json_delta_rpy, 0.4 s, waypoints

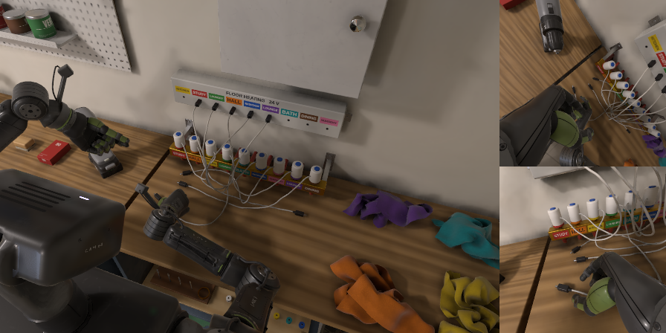R 475 164 34, 29 65 -70, 91 -41 -1, 16, tips 15 25 124, 15 69 125, 6 43 74, -10 40 66, -21 39 60. L 441 218 299, 24 -86 -44, -36 -50 78, 16, tips 15 -25 124, 15 -68 126, 6 -44 74, -10 -40 66, -21 -39 59. Base. Camera -59 -299 875, 66 22 -72, 33 -94 1

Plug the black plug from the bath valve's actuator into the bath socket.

{"right": {"position": {"x": 12.6, "y": 28.2, "z": -14.5}, "rotation": {"roll": -0.1, "pitch": -0.4, "yaw": 0.0}, "grip": 0.15, "thumb": {"thumb_x": 0.1, "thumb_y": 2.0, "thumb_z": 0.0}, "index": {"index_x": -0.1, "index_y": -2.2, "index_z": 0.0}, "middle": {"middle_x": -0.4, "middle_y": 0.4, "middle_z": -0.1}, "ring": {"ring_x": 0.0, "ring_y": 0.0, "ring_z": -0.5}, "little": {"little_x": 0.2, "little_y": 0.0, "little_z": 0.0}}, "left": {"position": {"x": 0.1, "y": 0.3, "z": -0.2}, "rotation": {"roll": -0.1, "pitch": 0.0, "yaw": 0.1}, "thumb": {"thumb_x": 0.2, "thumb_y": -0.1, "thumb_z": 0.0}, "index": {"index_x": -0.2, "index_y": 0.3, "index_z": -0.1}, "middle": {"middle_x": -0.4, "middle_y": 0.0, "middle_z": -0.5}, "ring": {"ring_x": -0.1, "ring_y": 0.0, "ring_z": -0.7}, "little": {"little_x": -0.1, "little_y": -0.1, "little_z": -0.8}}, "base": {"forward": 0.1, "left": 0.0, "turn_left": 0.0}}
